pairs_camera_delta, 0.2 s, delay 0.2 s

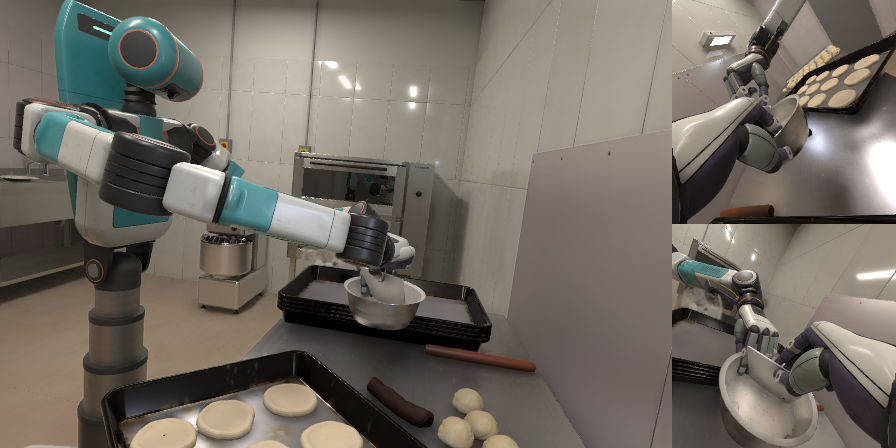R 93 102 821, 4 74 67, 55 -58 60, 0, tips 15 42 121, 23 59 122, 6 55 123, -8 29 64, -17 31 57. L 65 146 901, -4 97 -26, -14 25 96, 0, tips 15 -42 121, 21 -58 122, 3 -51 122, -13 -52 119, -27 -65 107. Camera 399, 9 -99 -14

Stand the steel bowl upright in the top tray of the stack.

R: position x=-2 y=-2 z=+0 rotation rx=+0.0 ry=+0.0 rz=+0.0 grip=+4 thumb thumb_x=+0 thumb_y=-4 thumb_z=+0 index index_x=+0 index_y=+3 index_z=+0 middle middle_x=+0 middle_y=+3 middle_z=+0 ring ring_x=+0 ring_y=+0 ring_z=+0 little little_x=+1 little_y=+0 little_z=+0 | L: position x=+1 y=-1 z=-1 rotation rx=-0.3 ry=+0.0 rz=-0.2 grip=+1 thumb thumb_x=-3 thumb_y=-23 thumb_z=-12 index index_x=+0 index_y=+13 index_z=-5 middle middle_x=+2 middle_y=+10 middle_z=-5 ring ring_x=+1 ring_y=+5 ring_z=-2 little little_x=+0 little_y=+0 little_z=+0
